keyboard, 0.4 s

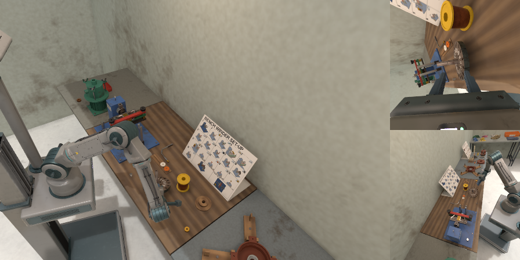R -90 1091 708, -14 56 82, 9 83 -55, 44. Base. Camera 2033, 6 68 73, 100 -9 0

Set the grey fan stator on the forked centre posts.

> d2 f41 s5 i10 j2
